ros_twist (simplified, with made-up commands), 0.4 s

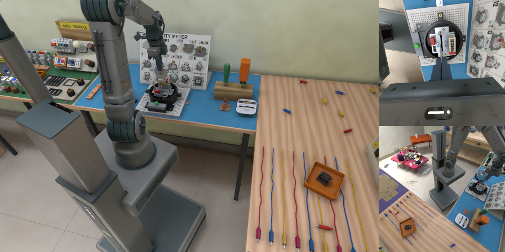R 447 127 204, 0 0 -100, 97 26 0, 0. Base. Camera -325 -519 824, 58 38 -72, 50 -87 -6

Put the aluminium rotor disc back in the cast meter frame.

twist: {linear: {x: -0.001, y: 0.009, z: -0.141}, angular: {x: 0.00, y: 0.00, z: 0.00}}
gripper: {position: 0.000}
cmd_vel: {linear: {x: 0.000, y: 0.000}, angular: {z: 0.000}}
